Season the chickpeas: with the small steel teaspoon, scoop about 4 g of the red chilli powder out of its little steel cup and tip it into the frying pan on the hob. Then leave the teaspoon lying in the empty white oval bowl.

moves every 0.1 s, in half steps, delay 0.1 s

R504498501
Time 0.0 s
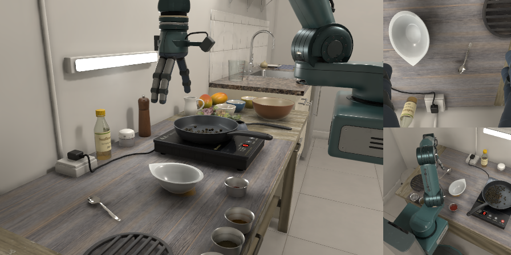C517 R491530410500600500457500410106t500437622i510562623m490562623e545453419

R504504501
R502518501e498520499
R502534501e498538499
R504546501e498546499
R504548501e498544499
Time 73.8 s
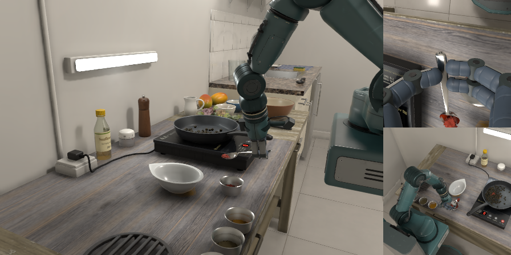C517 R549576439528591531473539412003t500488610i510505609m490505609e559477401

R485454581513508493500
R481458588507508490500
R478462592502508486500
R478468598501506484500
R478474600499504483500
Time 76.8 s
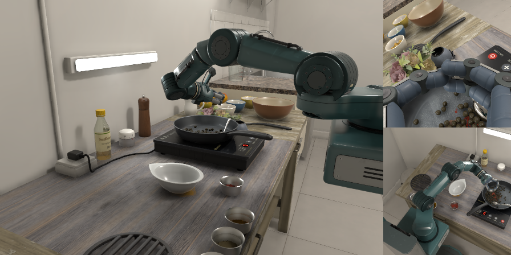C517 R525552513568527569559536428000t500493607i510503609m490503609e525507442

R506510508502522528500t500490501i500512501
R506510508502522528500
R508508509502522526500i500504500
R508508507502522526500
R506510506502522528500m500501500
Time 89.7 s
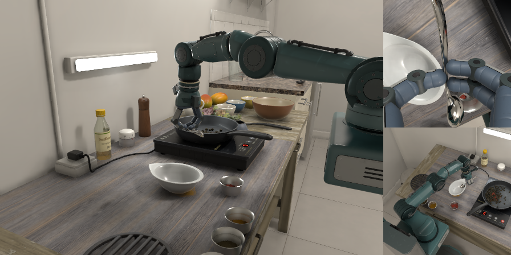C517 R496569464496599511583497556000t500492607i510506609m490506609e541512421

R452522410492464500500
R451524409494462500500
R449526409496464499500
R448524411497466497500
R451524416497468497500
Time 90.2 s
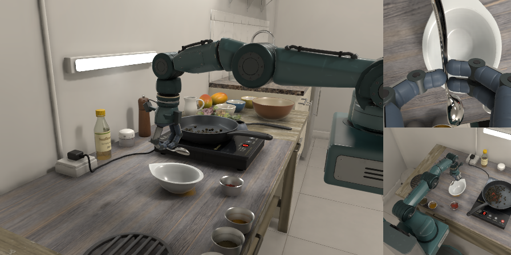C517 R484575442495600505562500578000t500492607i510506609m490506609e536515410

R455524421496470499500e467522465
R458524426498474499500
R460524431498476499500
R463524436498478499500
R469522444498474499500
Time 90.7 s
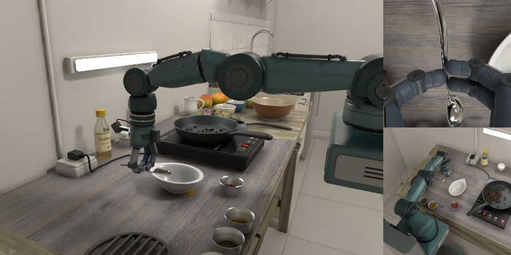C517 R471582421496600502539500592000t500492607i510506609m490506609e527519401

R481512467500446500500
R495502490502414501500e493504496
R502496501504400499500e501506496
R504496501504396499500
R502498501503394499500
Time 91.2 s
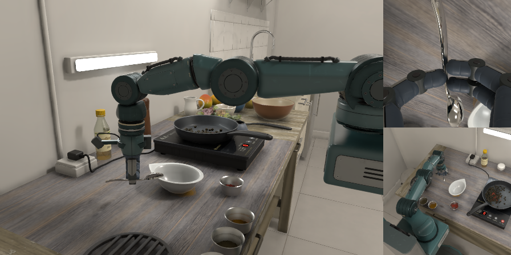C517 R466585413497600501473498596000t500492607i510506609m490506609e523521398

R502498501503402499500
R504498501502438501500
hold
hold
hold
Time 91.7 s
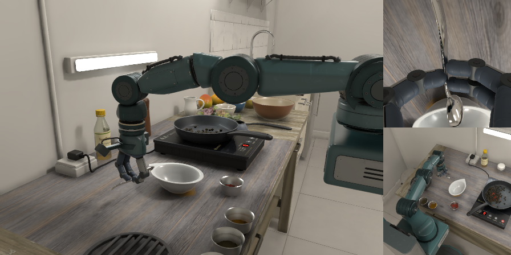C517 R466585413497600501425496567000t500492607i510506609m490506609e523520398

hold
hold
R502498501501454498500m500496497
R502498501503408499500
R504498501503388499500
R504498501503388499500
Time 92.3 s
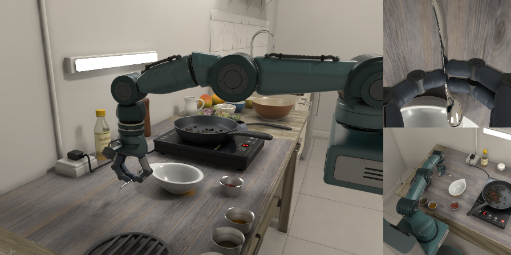C517 R466585413497600501408497540000t500492607i510506609m490506609e523519398

R504498501504388499500
R501498503504386499500
R504498501503386499500
R504498501503388499500
R502498501503388499500
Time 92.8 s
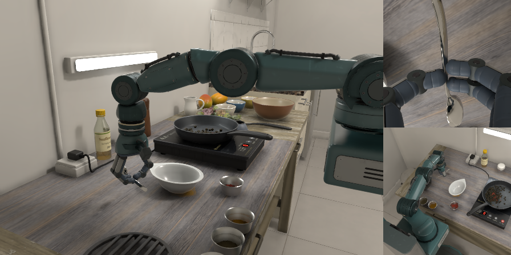C517 R466585413497600501425498433000t500492607i510506609m490506609e523517399

R502498501504386499500
R502498501504386499500
R504498501503388499500
R504498501503388499500
R502498501504394499500
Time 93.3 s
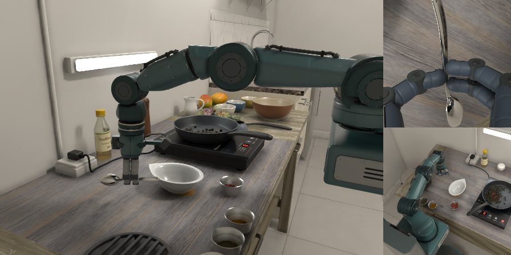C517 R466585414497600501519502402000t500492607i510506609m490506609e522514399

R501498496517432499500
R500500494530474499500
R498500493535494500500
R498502493535498500500
R497502495535498500500
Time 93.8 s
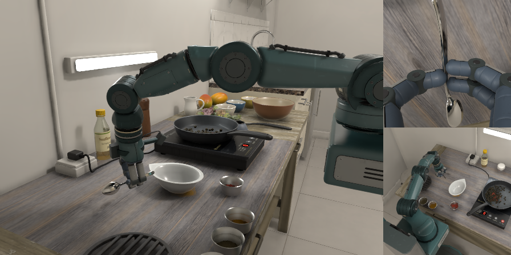C517 R465586413496598521557519420000t500492607i510506609m490506609e522514393

R497504495535496502500
R499506496535494502500
R500506494535494502500
R500506494535492502500
R501510496535490502500
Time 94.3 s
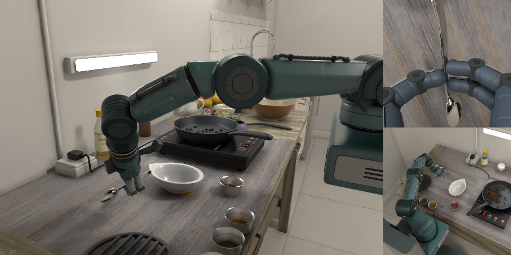C517 R464587412494586550560544433000t500492607i510506609m490506609e522519384

R501512496535490502500e523590465
R501510496534490504500
R505512497534488504500
R504514499534488504500
R504516499532486504500
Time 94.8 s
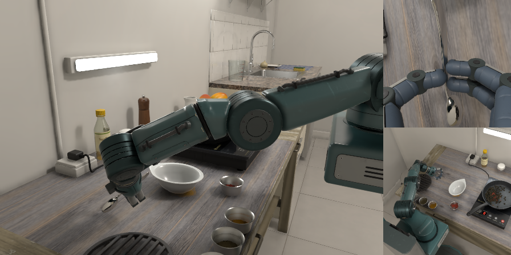C517 R463590411485566574564563456000t500492607i510506609m490506609e526534375

R504518501532486506500
R504522499530484505500
R504522499525486506500
R504512499516492503500
R504504501506496502500
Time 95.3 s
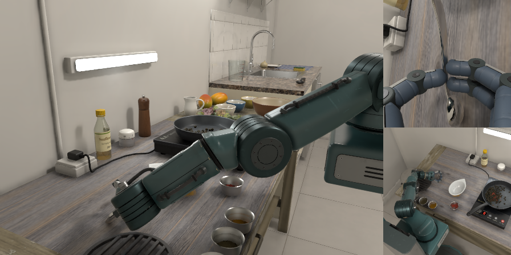C517 R463595411473544586565574482000t500492607i510506609m490506609e530544372

hold
hold
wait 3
R503496503
hold
R503498503
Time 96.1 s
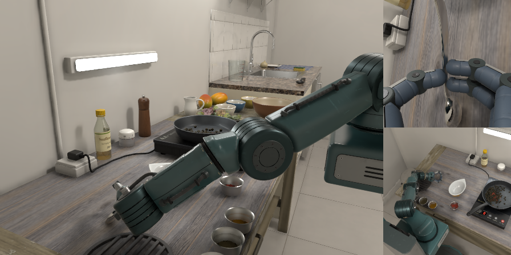C517 R463596411472543586565574484000t500492608i510506609m490505609e531546372

hold
hold
Rt500501500i500498498m500498498
Rt500501500i500499500m500500501
Rt500498500i500502500m500502500
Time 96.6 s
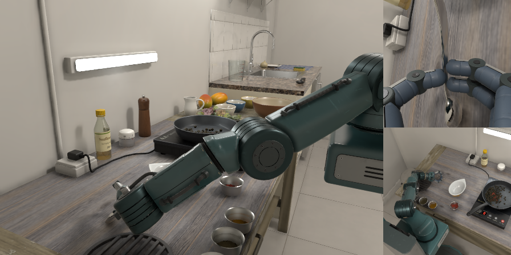C517 R463596411472543586565574484000t500492607i510506609m490506609e531546372

Rt500497500i500503500m500503500
Rt500495500i500504499m500504499
Rt500492501i500509500m500509500
Rt500489500i500512500m500513500
Rt500491500
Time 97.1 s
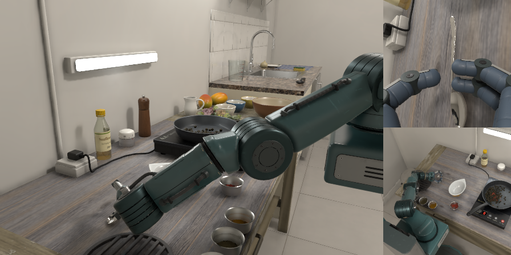C517 R463596411472543586565574484009t500487608i510511609m490510609e531546372

Ri500507500
hold
hold
hold
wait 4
R506474495494504494500
